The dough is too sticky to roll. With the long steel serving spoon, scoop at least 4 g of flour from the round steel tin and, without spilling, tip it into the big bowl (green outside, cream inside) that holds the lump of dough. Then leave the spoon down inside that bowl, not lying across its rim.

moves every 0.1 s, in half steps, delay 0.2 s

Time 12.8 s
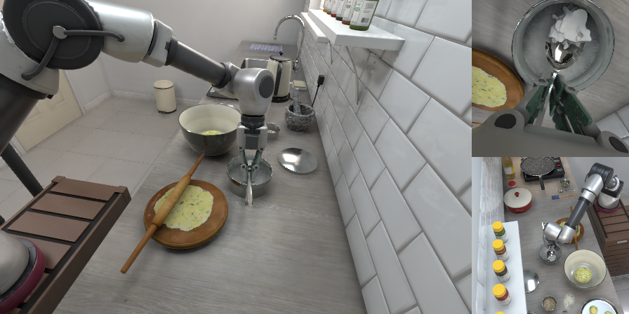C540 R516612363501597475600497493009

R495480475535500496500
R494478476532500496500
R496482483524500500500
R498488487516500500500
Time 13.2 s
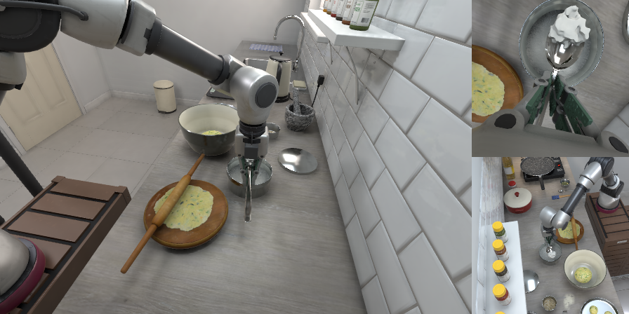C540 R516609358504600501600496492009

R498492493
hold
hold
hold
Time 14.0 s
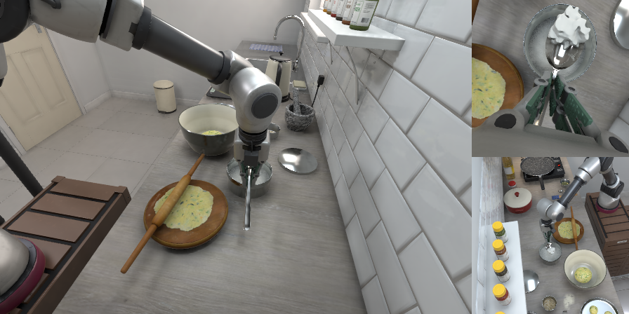C540 R516607356505599514600497492009

R497474500499498502500
R496460505497498500500
R494446513497494500500
R489436525496488499500
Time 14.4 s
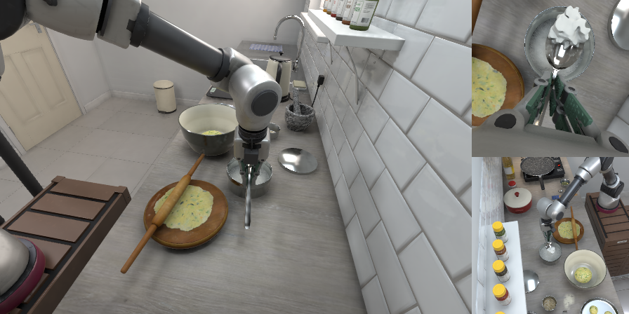C540 R516604356504599514600497492009

R484438539494480500500
R478446555494472500500
R476462567496466502500
R474474573497464500500
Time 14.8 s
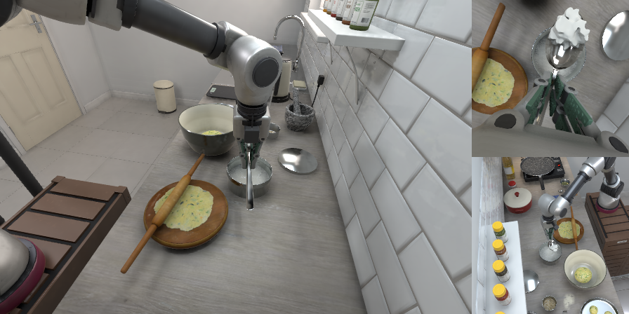C540 R514593361504599511600496501009

R472484574497464500500
R473488577498466499500
R473490577498466499500
R473490577497468497500
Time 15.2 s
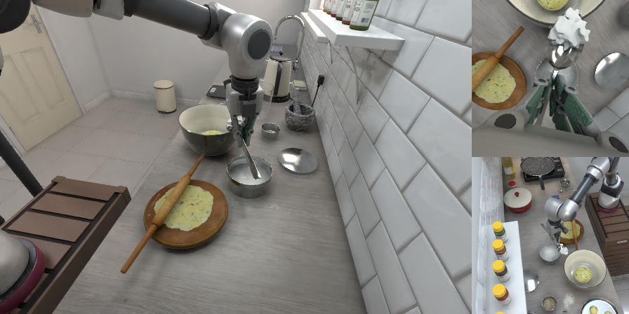C540 R509587376501600508596497527009

R471492576494468498500
R471492576493468496500
R474492573488470492500
R476490564483474486500
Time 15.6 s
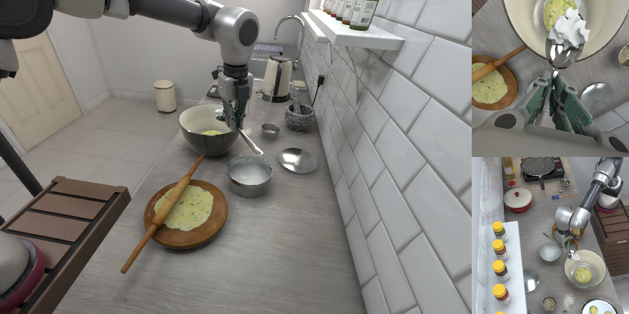C540 R503586393501600504587497550009

R481488550479478482500
R488486532474486478500
R491488519474492475500
R492488512473494474500
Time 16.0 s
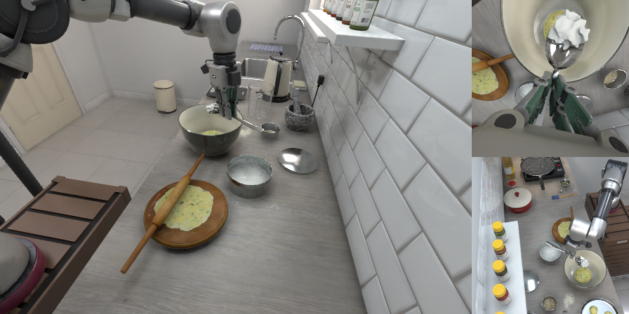C540 R498584406510599493575497566009

R492486506473498474500
R492486506471500472500
R489486506471500472500
R488488508473500474500
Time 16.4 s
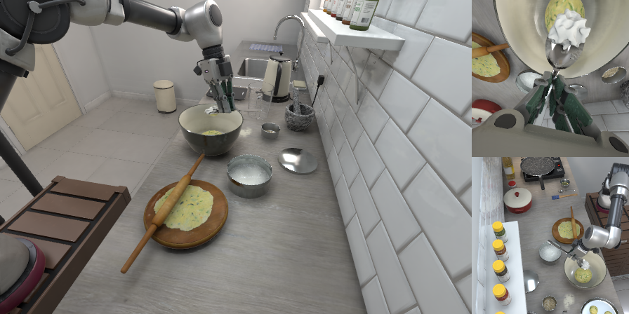C540 R497582410529592474572497570009

R486488509473500474500
R484490512471500472500
R484488515471500472500
R483490517471500475500
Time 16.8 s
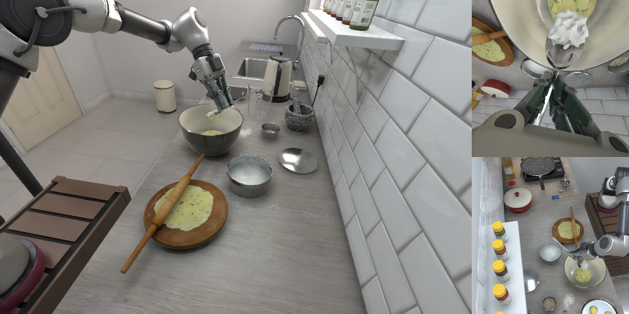C540 R495580411546578457571497570009

R480492517471500475500
R479494518471500472500
R477494520471500472500
R476494521473500474500
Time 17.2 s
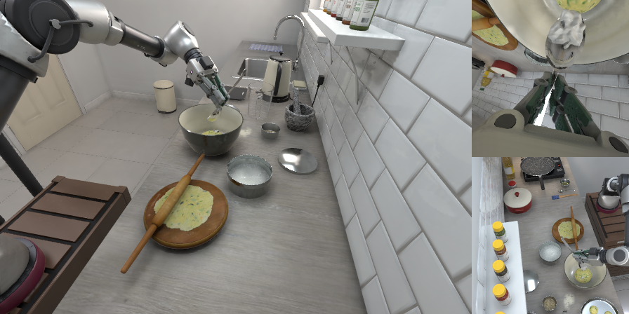C540 R492579415559557442571498571009

R476496521473500474500
R474498520471500475500
R479498518476500479500
R484498512483500486500
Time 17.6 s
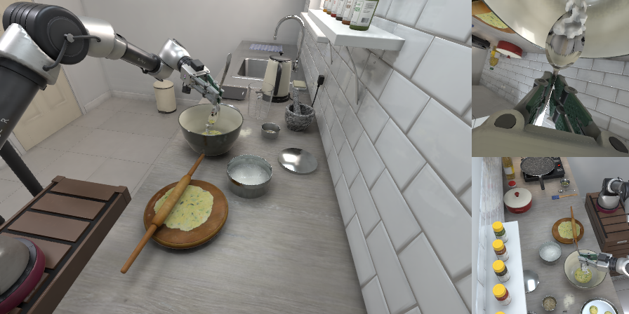C540 R487578420568532434570499571009

R490498505492500491500
hold
hold
hold
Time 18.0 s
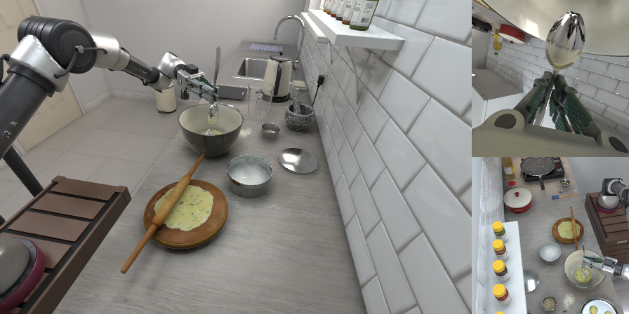C540 R484578423571515431570500571009

hold
hold
R498496496
R497496495
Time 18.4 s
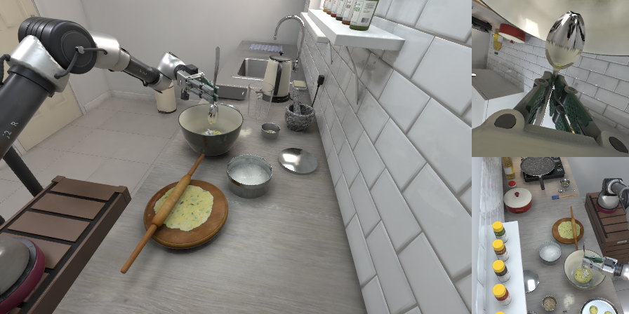C540 R484578423571514431570499571009

hold
hold
hold
R500496497502500504500
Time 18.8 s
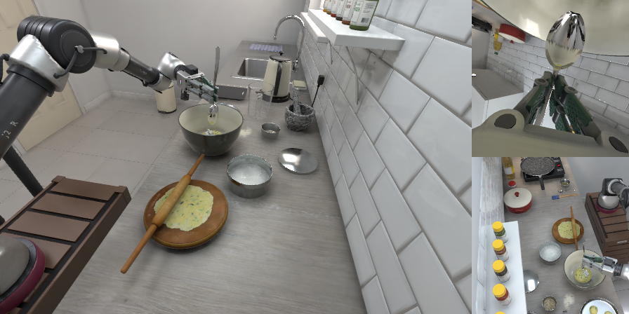C540 R484578423571515431570499571009

R501496496506500508500
R502496491515500513500
R505496488523500520500
R506500487527500524500
R508504488527500526500
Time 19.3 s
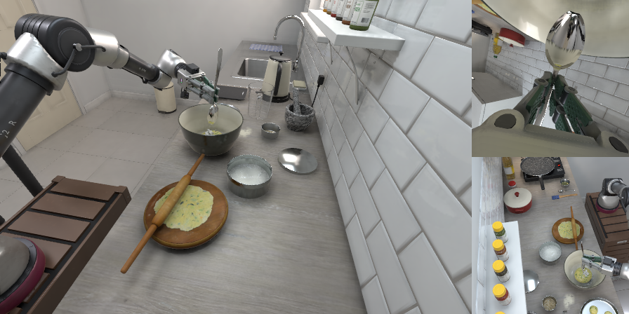C540 R485579422570520431570500571009

R506506490527500526500
R506508490529502525500
R504514490529500525500
R502518491527500526500
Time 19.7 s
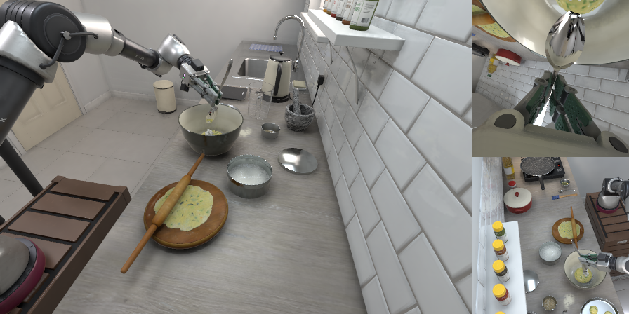C540 R487580420563547438570499571009

R501522493527500526500
R501526496529500525500
R498534496527500524500
R497538497526500525500
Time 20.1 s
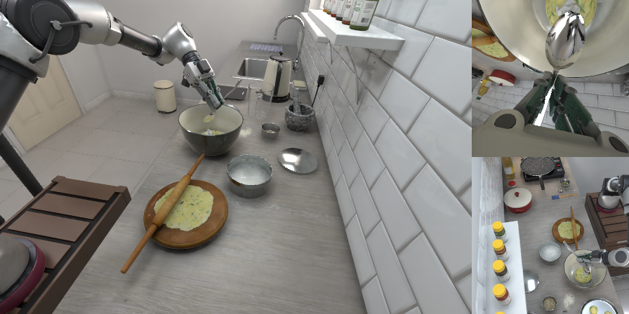C540 R488585419552569450571498571009

R494546500526500525500
R493550502526500522500
R492548503521500518500
R492540503515500513500
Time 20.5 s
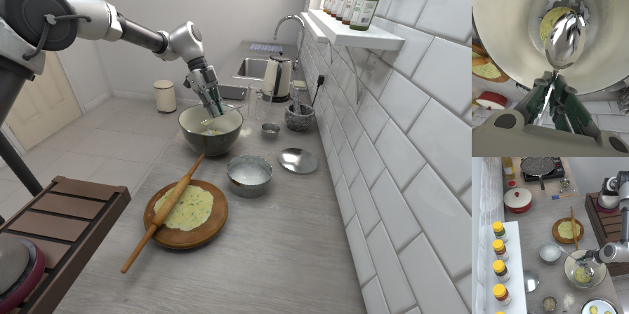C540 R488594419538586465571498570009

R492532503509500508500
R492524503
R494514500
R496506499
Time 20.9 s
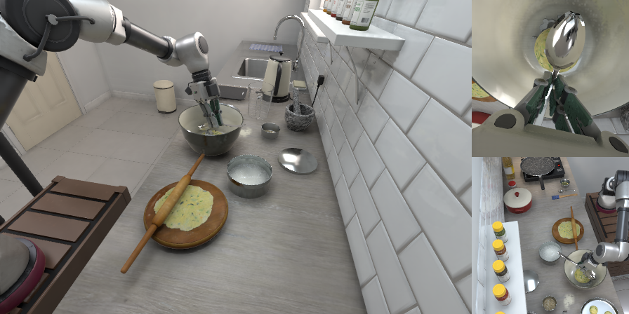C540 R487604420528593475572497570009

hold
hold
hold
R498496499500500500531
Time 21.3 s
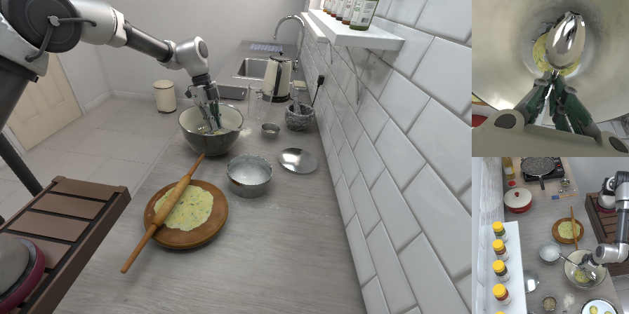C540 R486607420528593475571497570009

hold
hold
hold
hold
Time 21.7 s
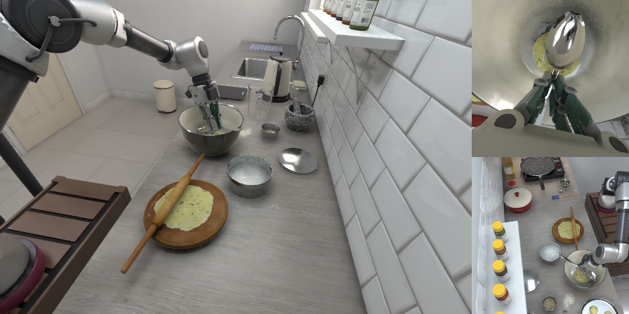C540 R487607420528593475571497570009

hold
hold
R494488500
R490472505500500500509
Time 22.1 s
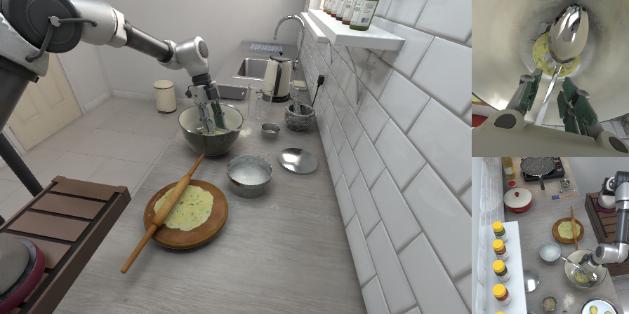C540 R487607420528593475571497570040

R486446509
R482420511500500500540
R484402510500500500540
R488394508500500500540
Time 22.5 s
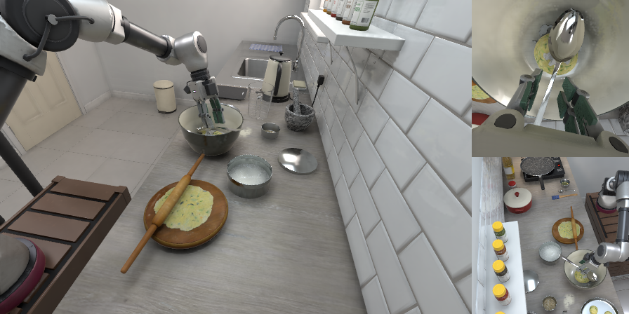C540 R485603421528593475571497570040

R493394505500502500534
R496396502
R498416499
R498444496
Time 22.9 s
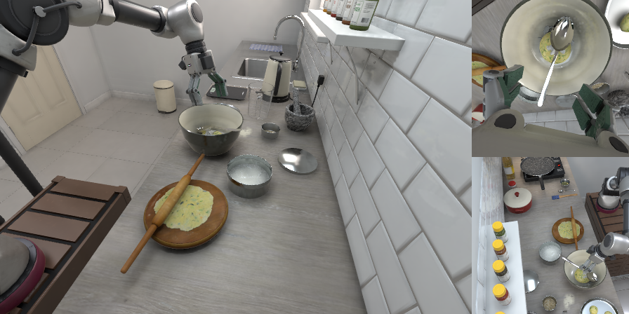C540 R483580424528593476571497570106

R498470496
R500486497
hold
hold
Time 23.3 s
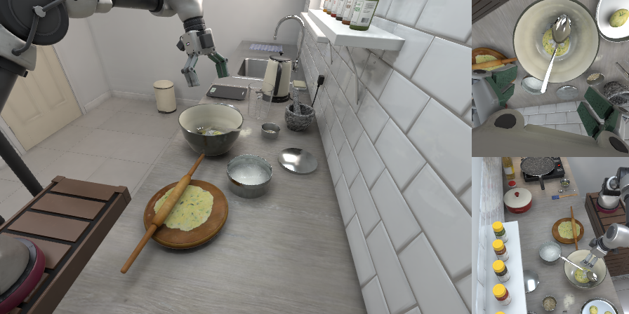C540 R483568424528593476572497570112

hold
hold
hold
hold
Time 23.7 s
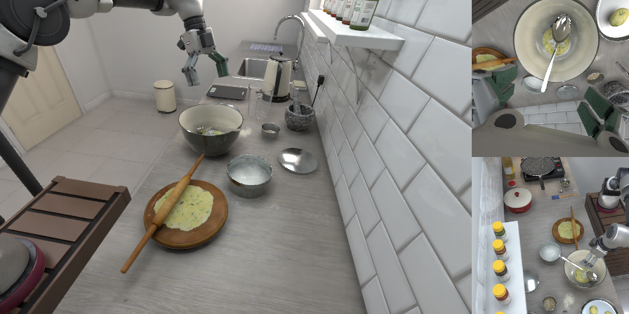C540 R483567423528593475572497570112

hold
hold
hold
hold
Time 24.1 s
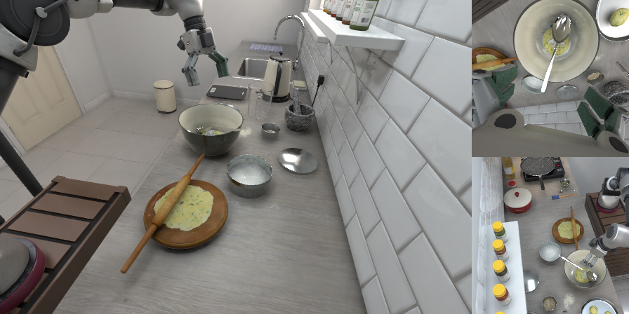C540 R483567423528593475572497570112

done
